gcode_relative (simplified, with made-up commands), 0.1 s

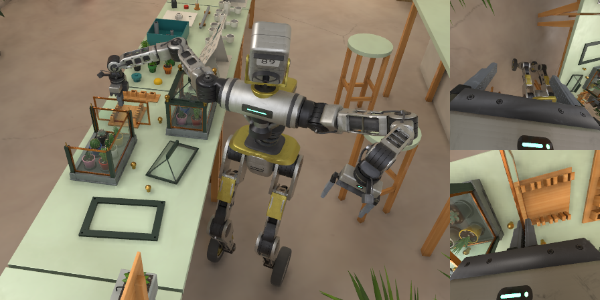R -27 -699 130, -3 0 -100, -96 -27 3, 4. L 419 375 382, 0 -26 -97, 0 -97 26, 110. Base. Camera 1348 355 1315, -70 -27 -66, -39 92 4

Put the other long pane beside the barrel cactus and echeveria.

T1 G91 G1 X-0.1 Y0.1 Z3.9 A0.0 B0.0 C0.0 S0.0
